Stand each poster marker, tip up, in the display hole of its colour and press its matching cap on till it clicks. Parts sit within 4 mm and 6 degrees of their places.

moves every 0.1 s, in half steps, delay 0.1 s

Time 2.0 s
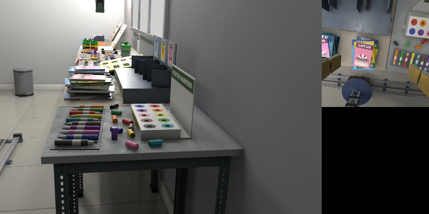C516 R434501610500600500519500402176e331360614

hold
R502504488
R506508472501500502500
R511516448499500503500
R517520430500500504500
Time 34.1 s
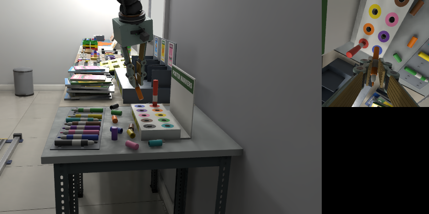C516 R481562555504592539410520461016e386411534

R552514468528526516500
R551518470528526516500
R545518473528524516500
R541518474528526516500
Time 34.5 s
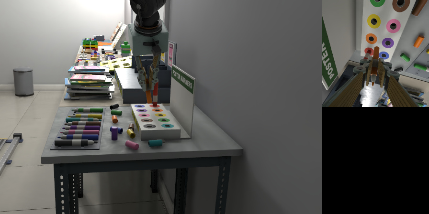C516 R492564548499584554403512480016e393432522

R536520477528526516500
R530520479528524515500
R524520484522520512500
R517516489516514508500
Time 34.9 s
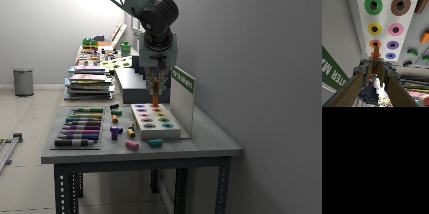C516 R498566544499574568400501497016e397451513

R510512494510508502500
R503506497504504500500
hold
hold
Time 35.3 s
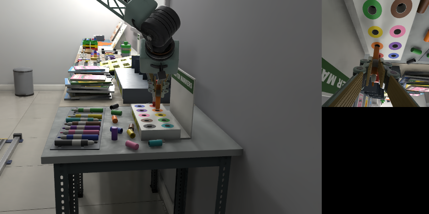C516 R500568543500570571400500501016e397456510

hold
R501504502
R501506502
R500510500
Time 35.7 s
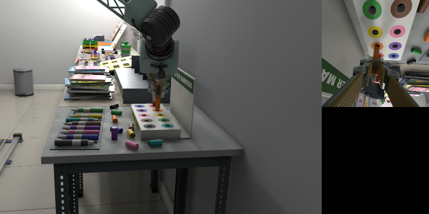C516 R500568543500571571400500501016e397456511

R500512500
R500512500
R500512500
R500510500
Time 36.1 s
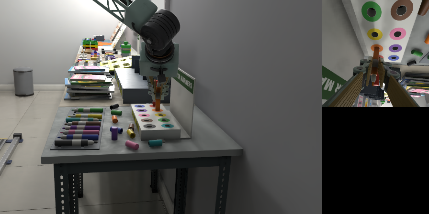C516 R500571543500571571400500500016e398458510

R500512500
R500512500
R500512500
R500512500
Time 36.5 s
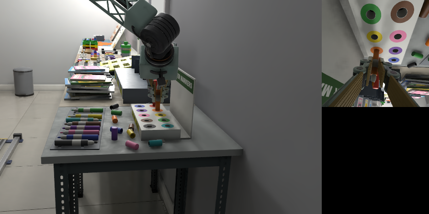C516 R500573543500571571400500500016e398460510

R500512500
R500512500
R500512500
R500512500
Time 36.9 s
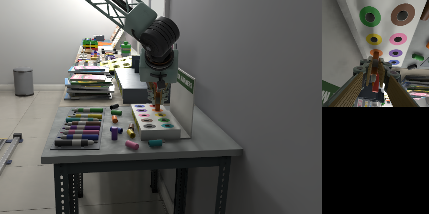C516 R500576543500571571400500500016e398461510

R500510500
hold
hold
R500502500500500500515
hold
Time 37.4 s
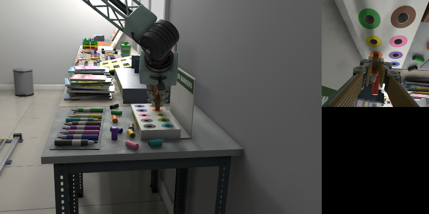C516 R500577543500570571400500501016e398462510

hold
hold
R500498500
R498498486499500498500
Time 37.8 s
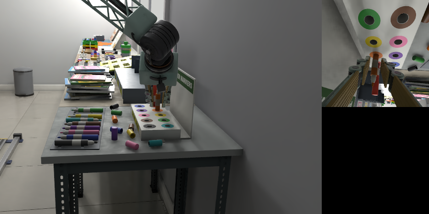C516 R500577543500570571400500500032e398463510

R494498466498500496500
R477498455498498496500
R458498457499496498500
R432498467499490498500
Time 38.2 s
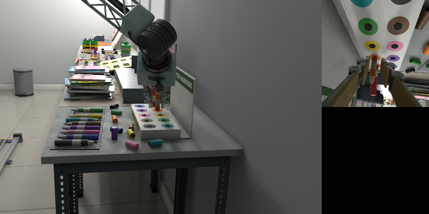C516 R496577537501571571400502500032e396458505

R413500478500484500500
R400502487499482503500
R396508493500480504500
R402514499499478507500
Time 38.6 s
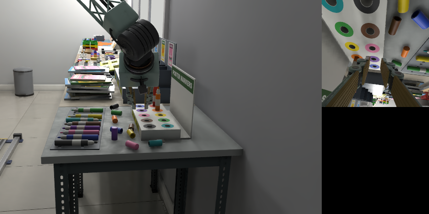C516 R478577532496570571400504491032e392445502

R419522503499480507500
R441522505499482507500
R461516505498484505500
R480510504
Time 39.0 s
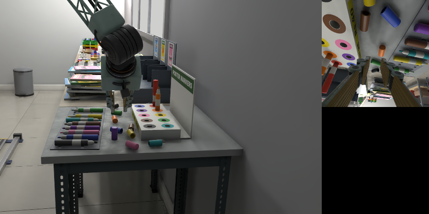C516 R463581533487570570402502480032e391442502

hold
hold
hold
R501516502
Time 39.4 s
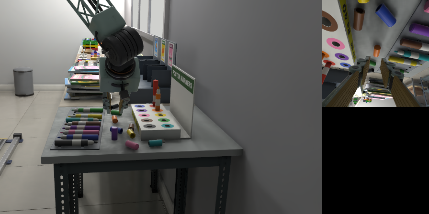C516 R461582533484571569403500477032e392443502

R500530500500498500500
R500538500
R500532500
R500520500
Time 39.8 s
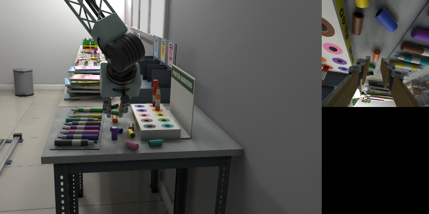C516 R461588533483571569403500476032e393449502

R500510500
hold
R500502500498500501468
hold
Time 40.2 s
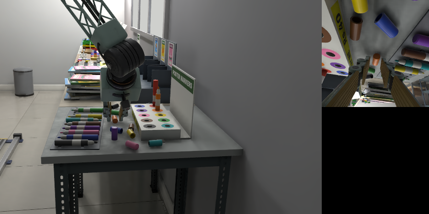C516 R462590533483571569403500476032e393450502

R498500501500500500500
hold
hold
hold
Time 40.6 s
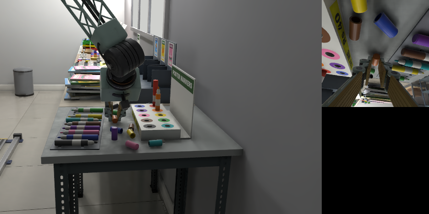C516 R461590533483571569403500476018e393449502

R502496499
R504480500494494496500
R508462503487488490500
R511446506480484482500
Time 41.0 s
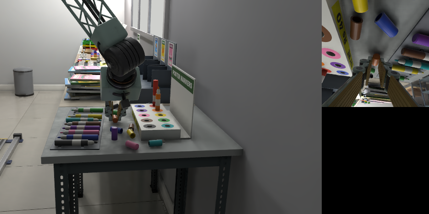C516 R462588533483572567404502474018e393445504

R516442506476480478500
R519444509474478478500
R520448511474476478500
R521454513473476477500
